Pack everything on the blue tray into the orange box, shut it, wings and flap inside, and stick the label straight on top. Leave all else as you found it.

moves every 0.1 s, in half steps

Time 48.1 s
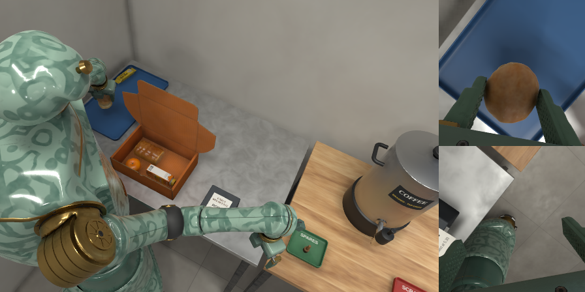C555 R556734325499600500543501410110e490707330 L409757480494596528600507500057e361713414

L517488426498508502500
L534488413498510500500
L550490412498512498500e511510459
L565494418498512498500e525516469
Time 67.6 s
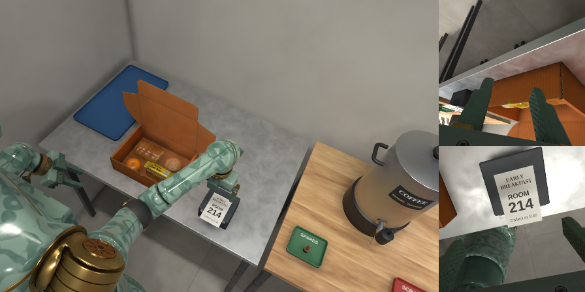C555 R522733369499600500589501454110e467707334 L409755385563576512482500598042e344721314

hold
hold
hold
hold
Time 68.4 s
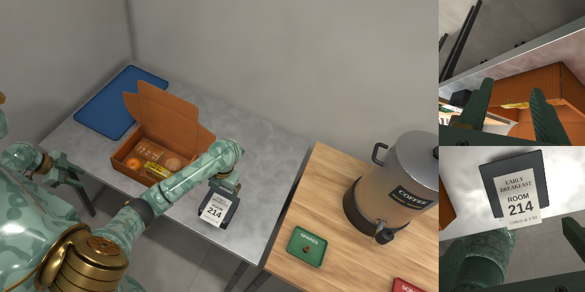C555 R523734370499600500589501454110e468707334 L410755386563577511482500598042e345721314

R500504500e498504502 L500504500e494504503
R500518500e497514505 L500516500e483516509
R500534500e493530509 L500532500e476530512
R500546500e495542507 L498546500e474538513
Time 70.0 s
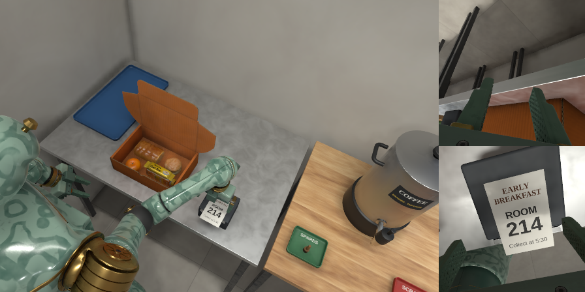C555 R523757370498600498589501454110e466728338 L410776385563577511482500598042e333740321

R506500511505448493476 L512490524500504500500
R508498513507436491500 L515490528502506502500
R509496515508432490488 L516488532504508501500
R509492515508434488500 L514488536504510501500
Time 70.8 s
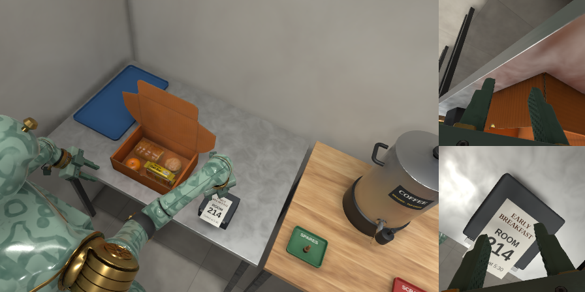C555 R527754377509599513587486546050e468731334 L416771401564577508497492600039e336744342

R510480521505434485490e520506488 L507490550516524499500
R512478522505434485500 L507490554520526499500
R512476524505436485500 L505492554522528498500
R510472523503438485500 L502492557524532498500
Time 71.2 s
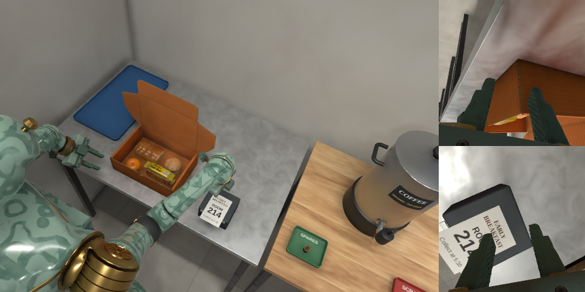C555 R529750382512597523551474582040e472732332 L417769413565576506517478596039e336743355

R510470525503440485500 L500490557526534497500
R510468525503442485500 L500490559528536497500e509490551
R510468525503444483500 L500490559530540499500
R510468525501446484500 L498490557532544498500
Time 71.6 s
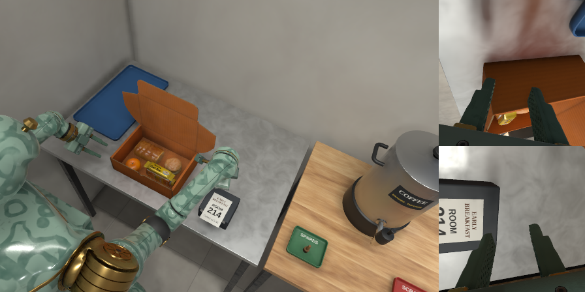C555 R532743388511595531507469595040e480731332 L417767426567574503542458581039e337740367

R508466525500446486500 L496490560536546498500
R509464527500446486500e550484497 L496490560536548500500
R509464527500448486500 L496488558537550502500
R508464525500450488500 L497488555539552501500
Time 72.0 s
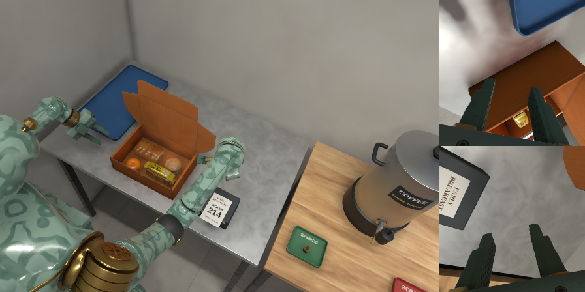C555 R534735394508594534466471589040e490727332 L416765439567574498566441546039e339735380

R504466526500450488500 L497486553541554501500e529476548
R503466526500450486500 L497484551539556501500e533474549
R503468526498452488500 L498482549539558501500
R501470526496452489500 L500480547539558503500
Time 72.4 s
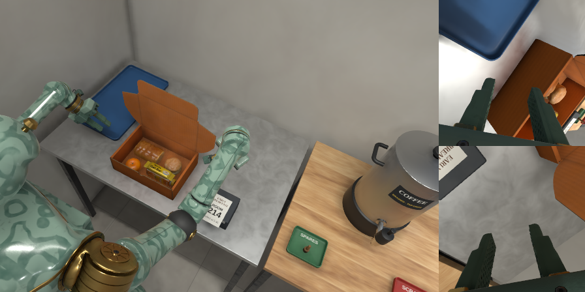C555 R534728400504593535432476570040e499721334 L415762450564576492576435496039e345729392

R499472527498450488500 L501478542539558503500
R498474525498450488500 L503474540539558503500
R496476523496450490500 L506472535537556504500
R494480523496448490500 L507470531535556504500
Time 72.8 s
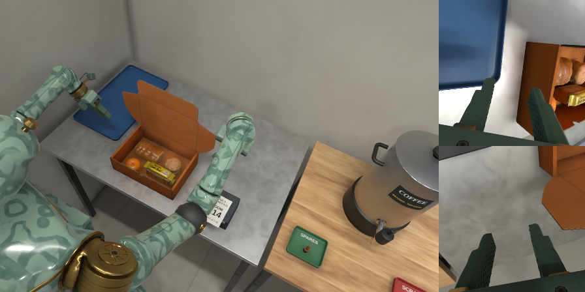C555 R534723405498594533409485539040e505713337 L416757460557581488565446447039e352721402

R492482524496446490500 L509468529535558504500
R488486524496446490500 L512466524533556504500
R486488523497446492500 L516462520531554503500
R485492521497446492500 L519460517529552501500
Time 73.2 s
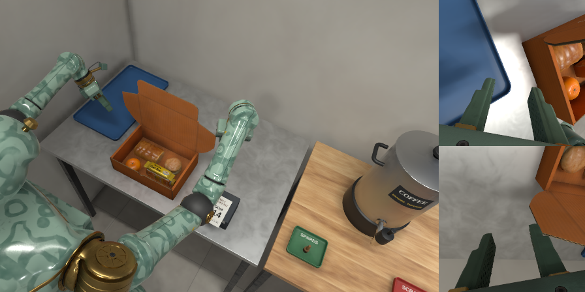C555 R531720411492596528400492498040e508705340 L419749465549586486535466413039e360712408

R485494521499444492500 L520456513527550501500
R485498521499442492500 L524454508525550502500
R483500519497442492500e494468521 L525454504522548500500
R481504518497442494500e484472527 L529452501518544499500
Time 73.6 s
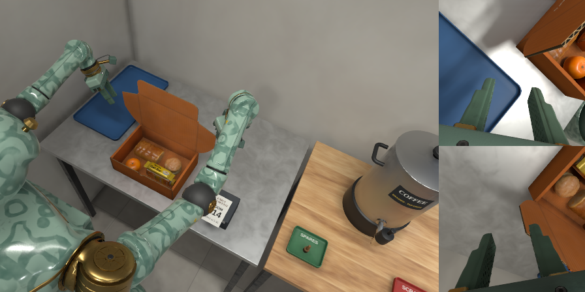C555 R528720415487597521410497456040e509698344 L424739468542589485499484401039e367703413

R479506518499442494500e480474528 L530452497516542499500
R481508518499444494500e480474524 L530452495516540497500
R480510516499444494500e480474524 L531450493513536496500
R480512514501446496500e481476522 L531452491511534496500
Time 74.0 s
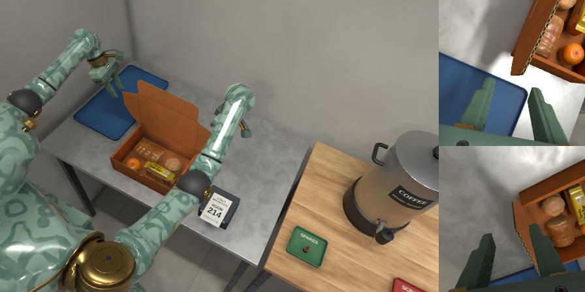C555 R524722419483598513438499422040e504692350 L430729467539591483469496405039e374695415

R482510511501450496500e489478516 L529456489510530496500
R489506506500470498500e493484509 L519474491506516497500
hold
L500496500500500500500
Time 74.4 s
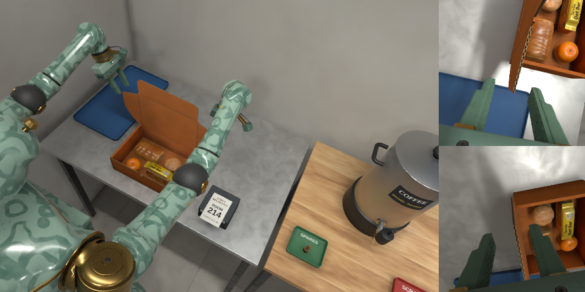C555 R521723421481598509458500409040e502688352 L435723465538591482456501410039e377691415

L498498500
hold
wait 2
R500498498
hold
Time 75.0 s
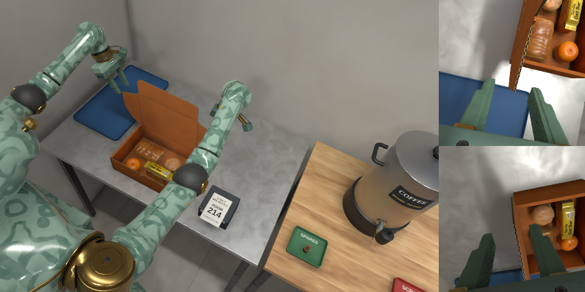C555 R521723421481598509458500409040e502688352 L434723466538591482456500410039e378691415

hold
hold
R494510499496504490500 L505516495
R487524498491508481497 L512532490498500500497
R486540498489508484500 L516542487
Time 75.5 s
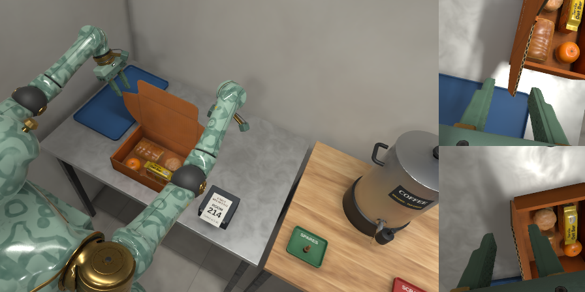C555 R520726421488599506455500411037e500691353 L436727465537591481456500410039e378693414

R490548500492504489497 L516544489
R494546501497502494500 L515540491500500500497
R498538498500502498497 L513530492
R498520498 L507516495502500500497
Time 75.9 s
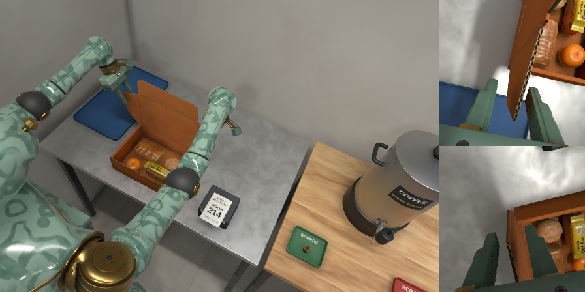C555 R518736421493600503453499412031e497696353 L439735463537591481456499410033e380696413

R498506500500500500497
L498498498500498500497
R500498498500500500497
R500498498 L500498500500500500497
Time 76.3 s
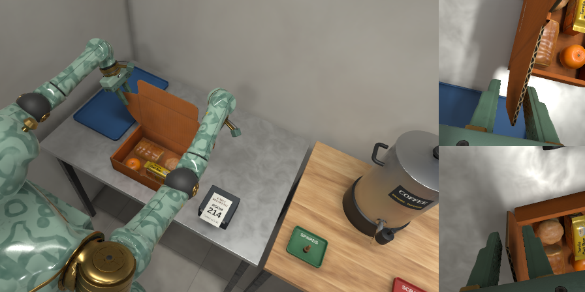C555 R518737421493600503453499412025e496696353 L439736463537591481457499410027e380697412

R500498498502500500497
L500498498500500500497
R500500498500500500497
R500498500 L500498498500500500497
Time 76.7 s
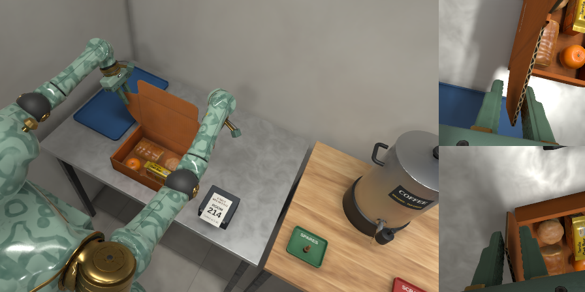C555 R518737421493600503453500412019e497697353 L439736463537591481456499410021e380697412

R500498500500500500497
L500498500500500500497
R500498498500500500497
L500500498500500500497
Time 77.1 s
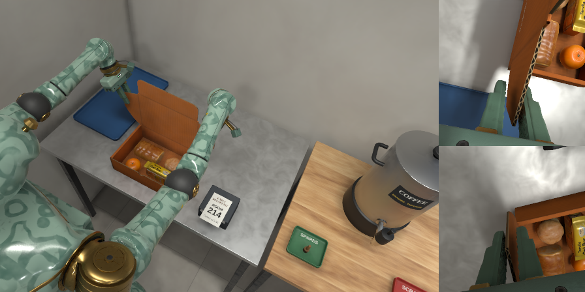C555 R518737421493600503453500412013e497696353 L439736463537591481456499410015e380696413

R500500500500500500497 L500500498
L500498500500500500497
R498498498500500500497 L500498500
L500498498500500498497
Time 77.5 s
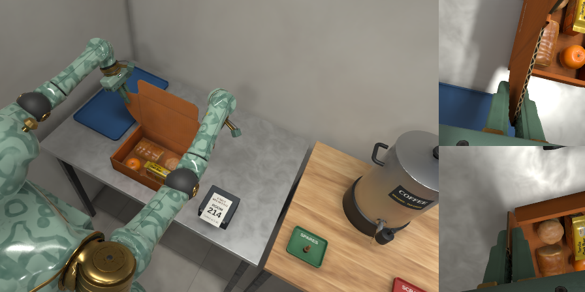C555 R518737421493600503453500412004e497696353 L440736463537591481456499410008e380696413

R500498498500500500497
L498498500500500500500
hold
hold
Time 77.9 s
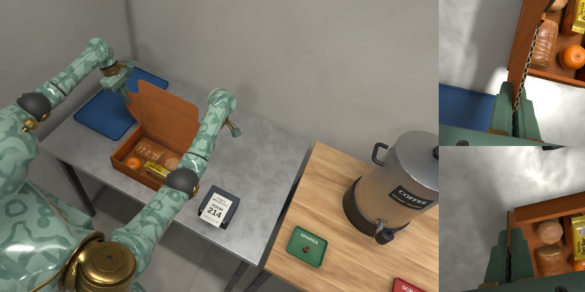C555 R518737421493600503453499412002e497696353 L440736463538591481456500410003e380696412

Re511498494
R500498498502500498507 L498500498500498500500
R497498494502510498500 L497500494500488500500
R494498491500524500500 L494500491500476500500
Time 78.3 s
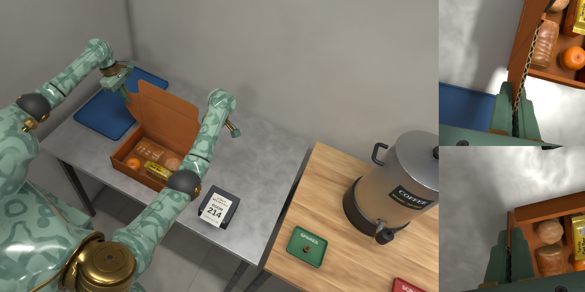C555 R518737420493600503450500413003e498697352 L439736462538591483459500409003e379698412

R490498488500532500500 L494498487500468500500
R489498486500534500500 L493498485500464500500
R487498484500536500500 L495498483498464500500e475542484
R487498484500538500500 L497500482498464500500e481536483
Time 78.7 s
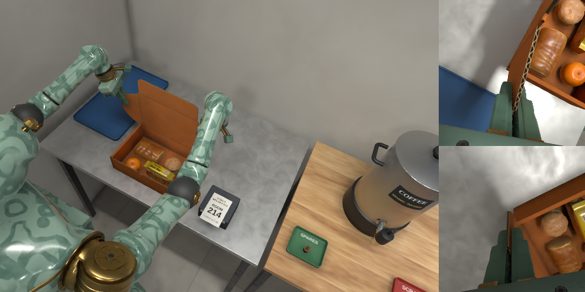C555 R516736418495600505430500429003e498703349 L438736459542591493484500401003e372708409

R485500486500536500500 L499500482498464500500
R484498489500536500500 L499498482500464500500
R484498491500536500500 L499498482500464500500
R482498491500536500500 L501498482498462500500
